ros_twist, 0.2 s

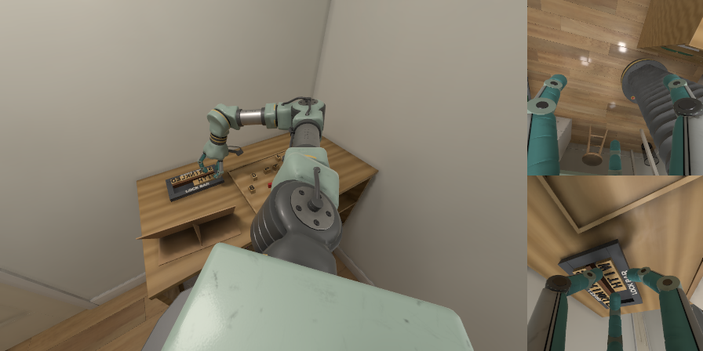R 402 -553 922, 28 11 -95, 9 99 14, 40, tips 0 -29 147, 24 14 146, -24 14 146. L 422 160 1089, 0 0 -100, 0 -100 0, 142, tips 0 82 147, 71 -41 147, -71 -41 147. Base. Head -74 43. Camera 48 -82 1412, 20 -70 -68, -96 -27 0

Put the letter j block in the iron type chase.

right_twist: {linear: {x: -0.215, y: -0.132, z: 0.009}, angular: {x: -0.03, y: 0.03, z: -1.23}}
right_gripper: {position: 0.040}
right_thumb: {thumb_x: 0.000, thumb_y: 0.000, thumb_z: 0.000}
right_index: {index_x: 0.000, index_y: 0.000, index_z: 0.000}
right_middle: {middle_x: 0.000, middle_y: 0.000, middle_z: 0.000}
left_twist: {linear: {x: -0.002, y: 0.000, z: 0.001}, angular: {x: 0.00, y: 0.00, z: 0.00}}
left_gripper: {position: 0.142}
left_thumb: {thumb_x: 0.000, thumb_y: 0.000, thumb_z: 0.000}
left_index: {index_x: 0.000, index_y: 0.000, index_z: 0.000}
left_middle: {middle_x: 0.000, middle_y: 0.000, middle_z: 0.000}
cmd_vel: {linear: {x: 0.000, y: 0.000}, angular: {z: 0.00}}
head: {pan: 0.00, tilt: 0.00}
